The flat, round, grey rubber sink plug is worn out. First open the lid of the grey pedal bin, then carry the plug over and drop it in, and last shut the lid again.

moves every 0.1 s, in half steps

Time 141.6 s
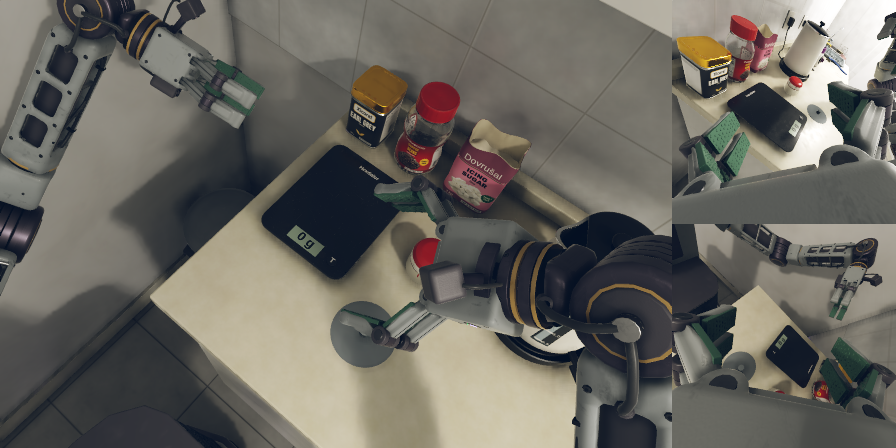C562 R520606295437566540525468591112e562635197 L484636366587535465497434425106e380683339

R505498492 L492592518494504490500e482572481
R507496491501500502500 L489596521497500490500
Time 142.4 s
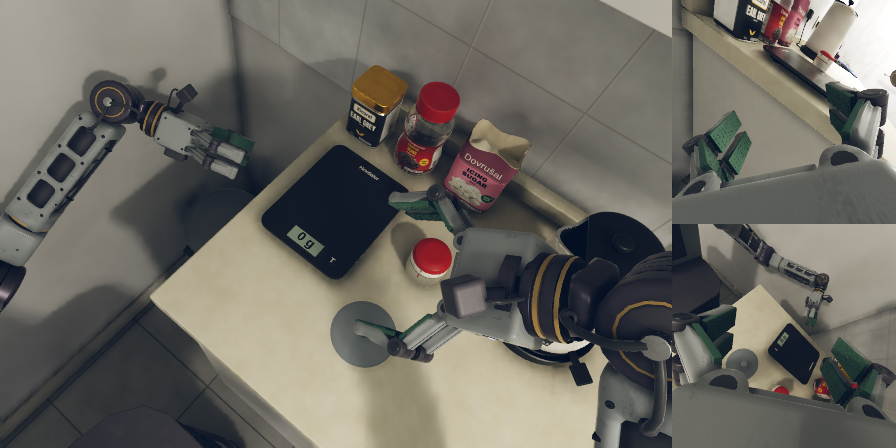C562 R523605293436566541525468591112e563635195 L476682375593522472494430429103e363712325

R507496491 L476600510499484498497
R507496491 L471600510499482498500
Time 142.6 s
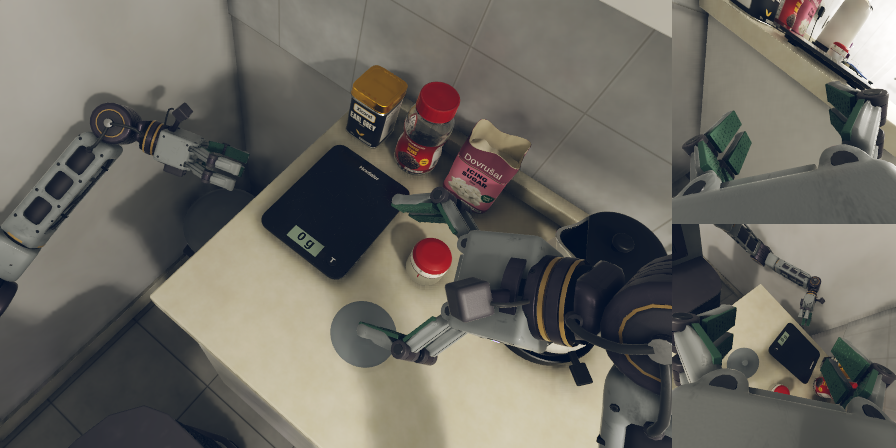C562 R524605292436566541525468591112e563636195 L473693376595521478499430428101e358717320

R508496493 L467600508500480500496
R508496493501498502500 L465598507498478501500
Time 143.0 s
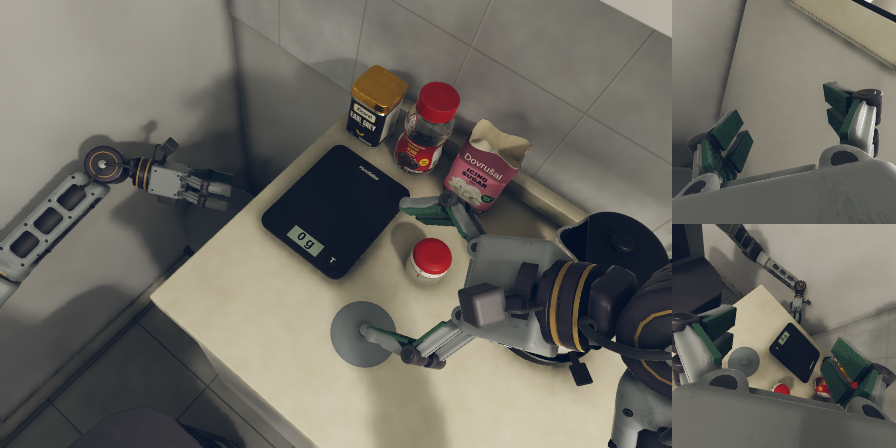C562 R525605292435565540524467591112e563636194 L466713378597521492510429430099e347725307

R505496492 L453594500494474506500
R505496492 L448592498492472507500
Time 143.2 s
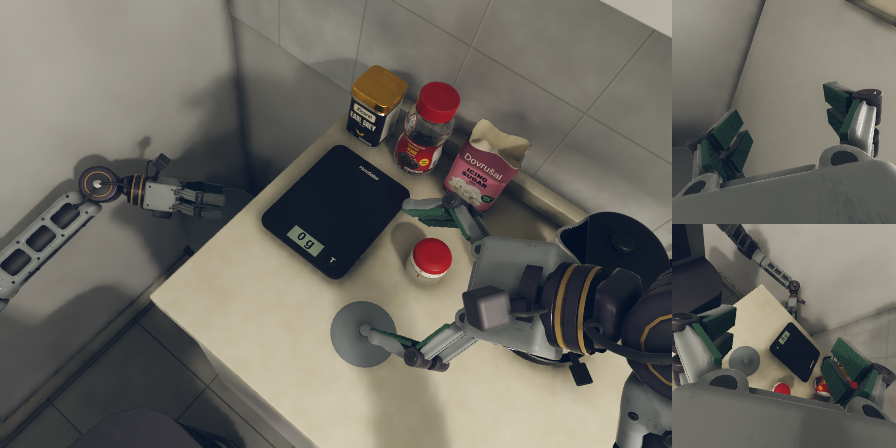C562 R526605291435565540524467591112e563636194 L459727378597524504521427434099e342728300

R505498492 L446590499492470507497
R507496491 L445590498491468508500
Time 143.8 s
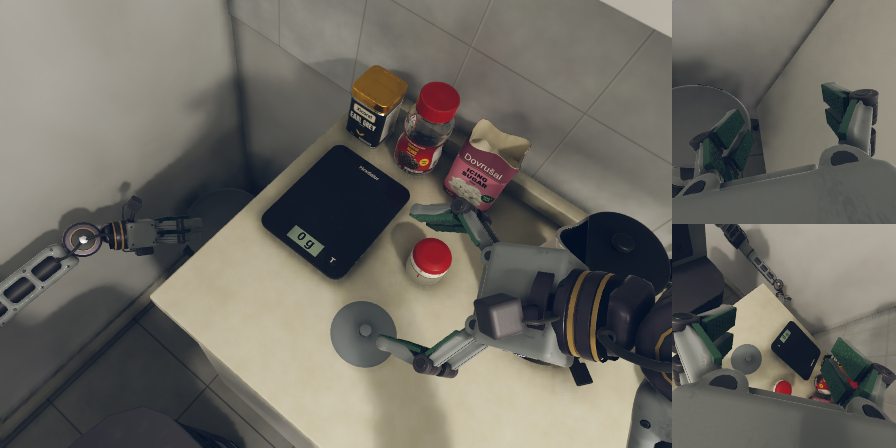C562 R528605289435565540524467591112e564636193 L439757378587534535547423456096e330731278

R504496495 L441580498486466504497
R501496495 L444576496486466504500
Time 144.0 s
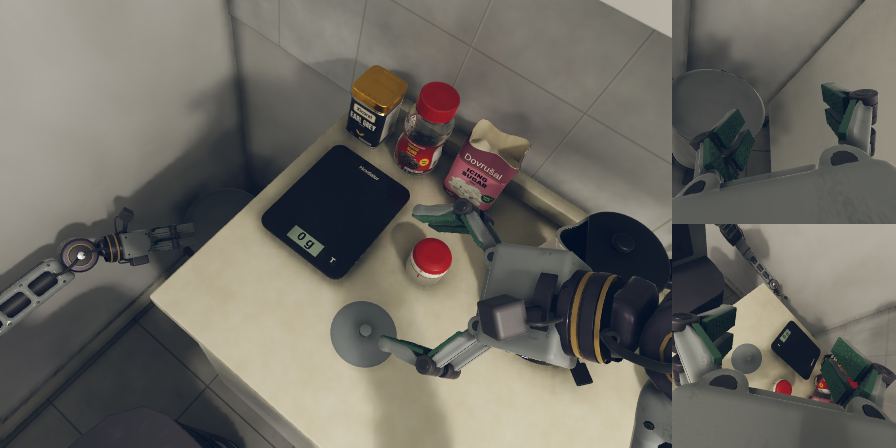C562 R528604289435565540524467591112e564636193 L433766377582537545553422467093e327731273

R501496495 L447570497488468503500
L451564496489470502500
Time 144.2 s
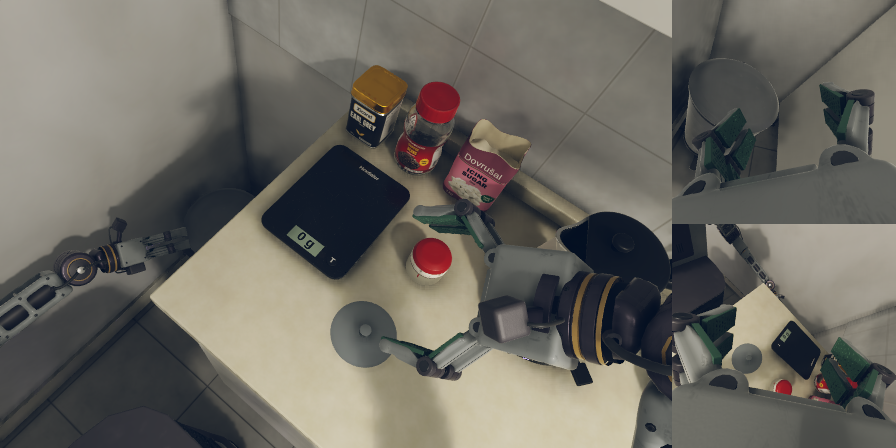C562 R528604289435565540524467591112e564636193 L427774377576540552557421478093e326731268

R501498497 L456556496488470500500
L461548497490472499500
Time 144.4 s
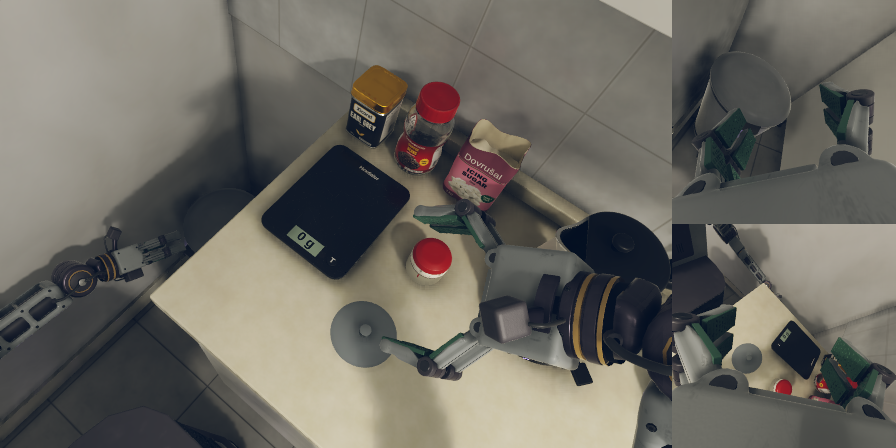C562 R528604289435565540524467591112e564636193 L422780377570542558559420488093e326733263

L471536498493476500500
L482522497495484499500
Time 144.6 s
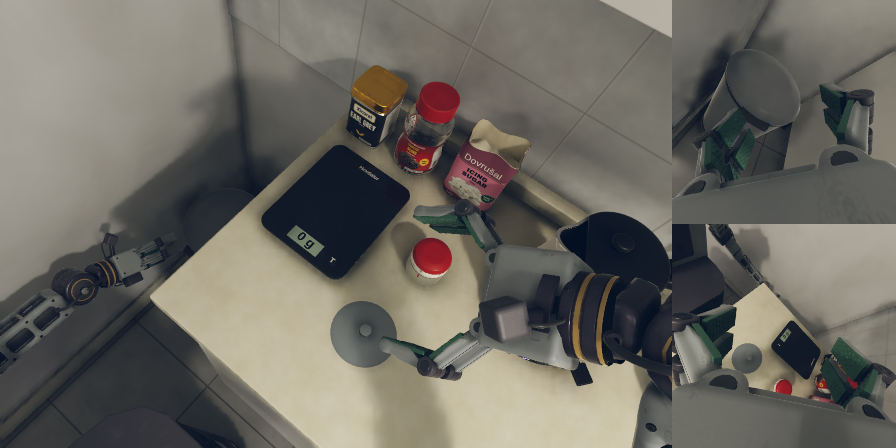C562 R528604289435565540524467591112e564636193 L420784376565543563559419494093e330736258

L493506500497492499500
hold
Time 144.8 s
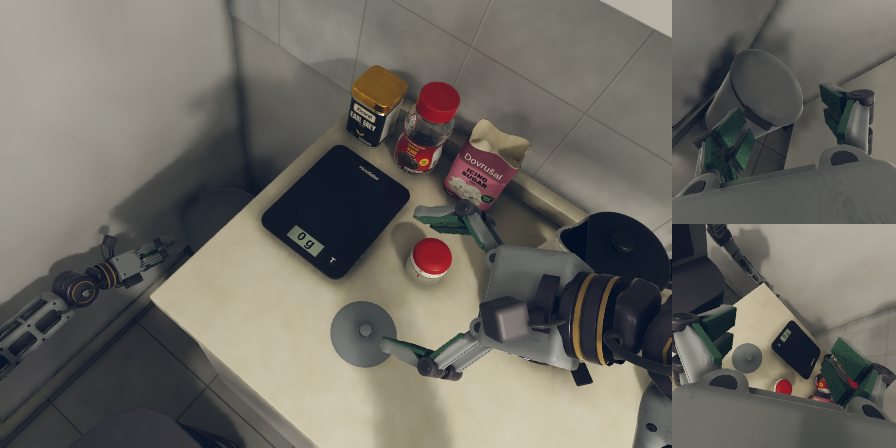C562 R528604289435565540524467591112e564636193 L419785377564543564559419496093e332738256

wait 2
L499496498
hold
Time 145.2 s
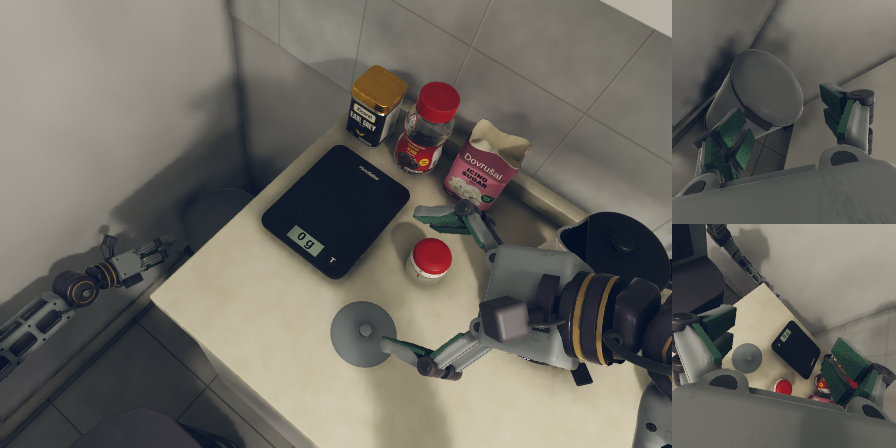C562 R528604289435565540524467591112e564636193 L419785377564544564559419496093e332738256

R499494494
hold
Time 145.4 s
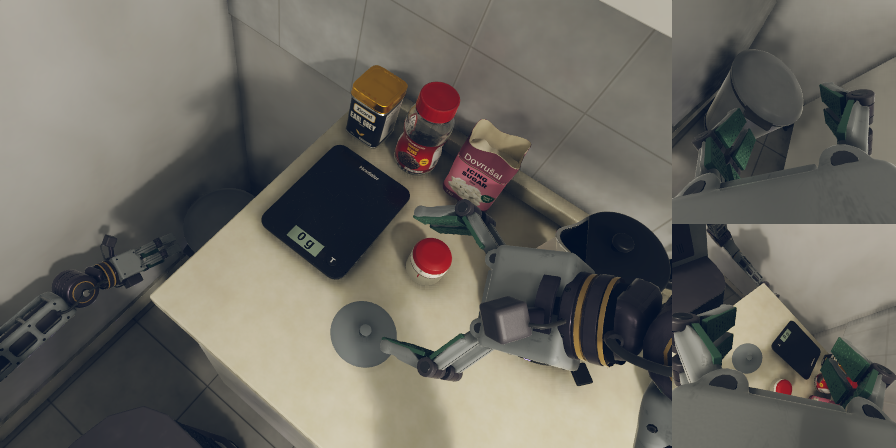C562 R528604289435565540524468591112e564636193 L419785377564544564559419496093e332738256

hold
hold
L504510502496496498497
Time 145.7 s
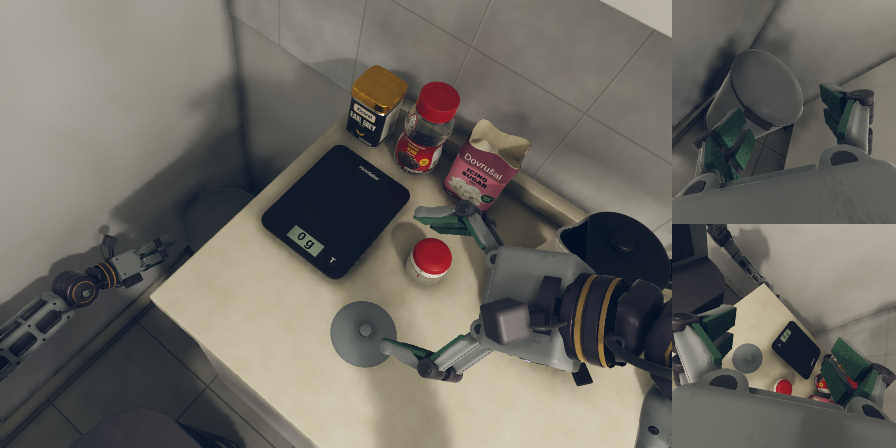C562 R528604289435565540524467591112e564636193 L419785377564544564559419496093e332738256

L508526505489490493500
L511540507484484489494
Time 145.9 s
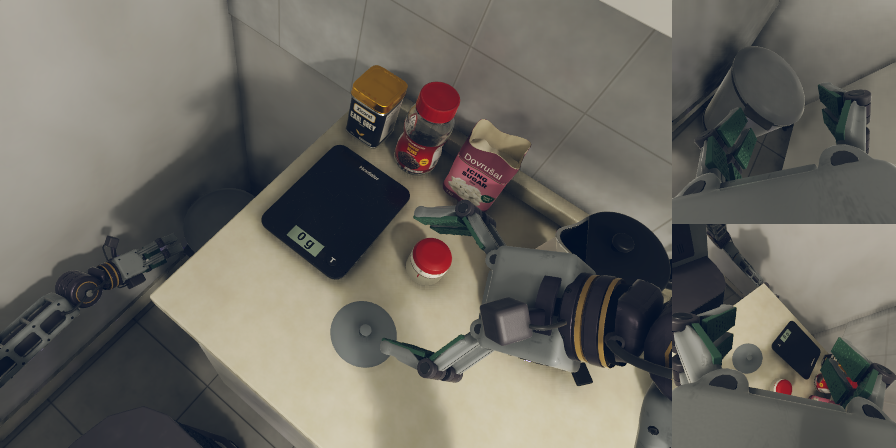C562 R528604289435565540524467591112e564636193 L420788377563544564557418502090e336740255

L515550510481480488491
L516558511479478484500
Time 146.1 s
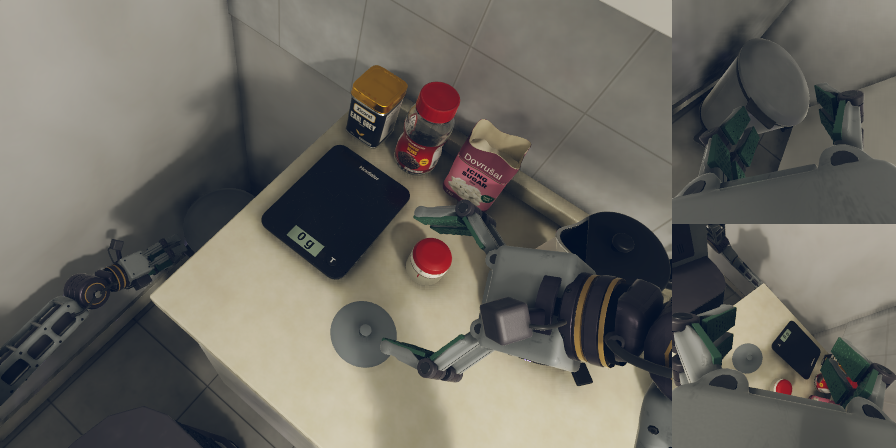C562 R528604289435565540524467591112e564636193 L422793379560546565552416512081e343744254

L516562511479476484495
L516562511479476484500
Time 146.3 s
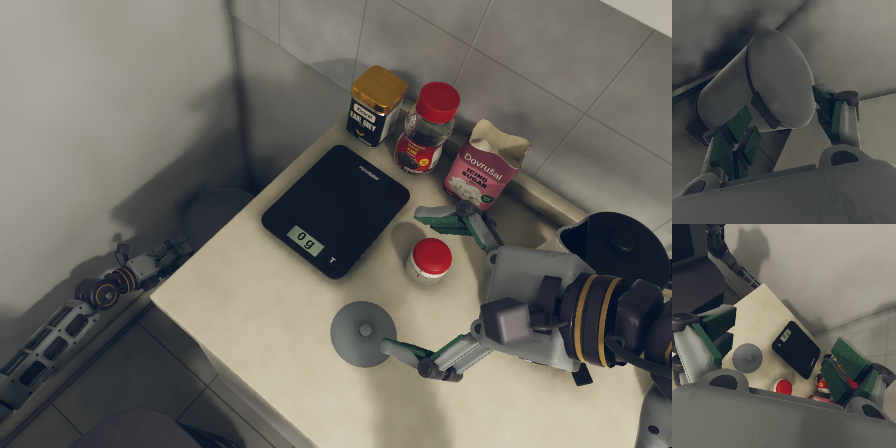C562 R528604289435565540524467591112e564636193 L424801380557548567545414523076e351748253

L519558512479478484500
L519546517483482487500
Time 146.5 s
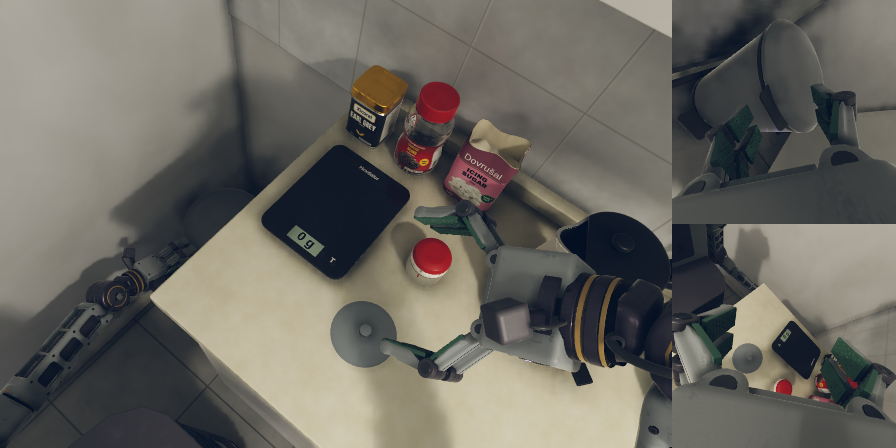C562 R528604289435565540524467591112e564636193 L426808381555550567537413533076e359751253

L522532522488486491500
L527510530495492496500
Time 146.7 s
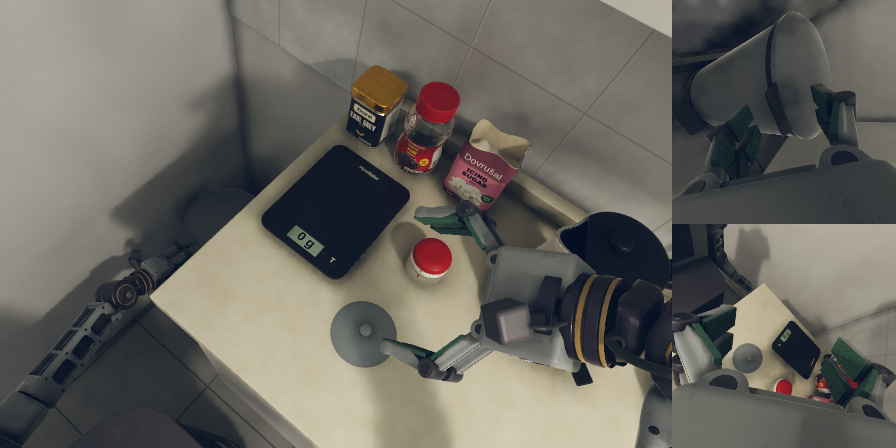C562 R528604289435565540524467591112e564636193 L428811383553551568533414538076e365752255

L529492534499496498497
L516468523
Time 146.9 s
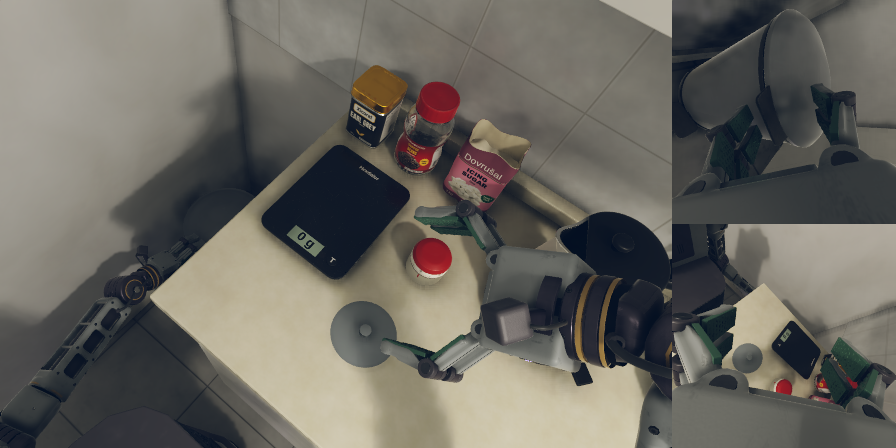C562 R528604289435565540524467591112e564636193 L432811388552551568531414540076e369753258

L506446510
L506430506500502500500e504500495
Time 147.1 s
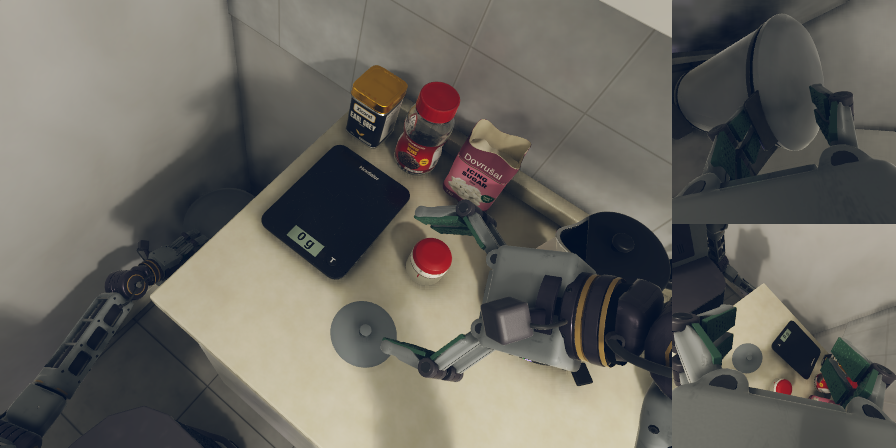C562 R528604289435565540524467591112e564636193 L433808389552551568531414541073e371753257

L509418511502504499500
L516408519503504498500
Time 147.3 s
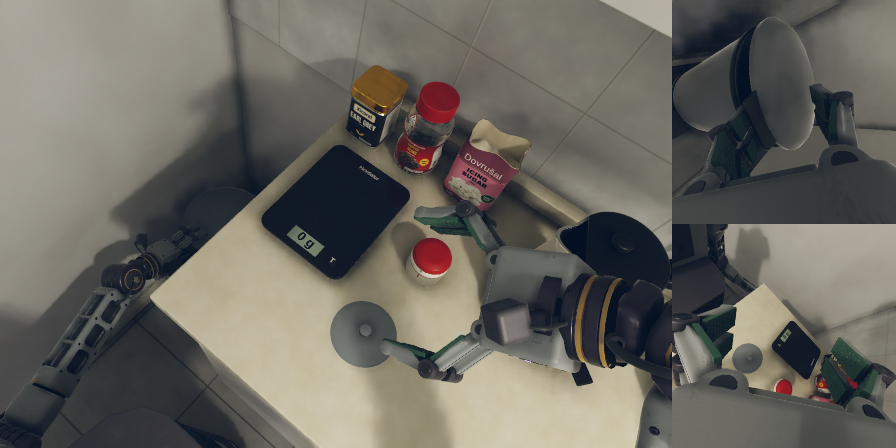C562 R528604288435565540524467591112e564636193 L433798390553551568531414540073e371753257

L522404526
L528402535503502498500
